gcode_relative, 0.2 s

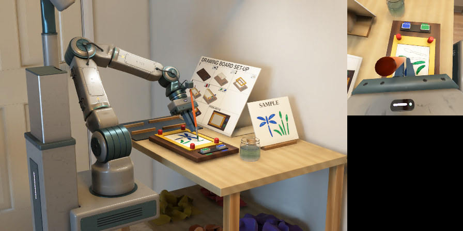R 428 58 69, 14 -57 -81, -97 -24 0, 6. Base. Camera -645 -1563 631, 50 83 -25, 85 -52 -1

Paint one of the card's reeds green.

G91 G1 X9.0 Y0.5 Z-0.1 A0.0 B0.0 C0.0 S0.0
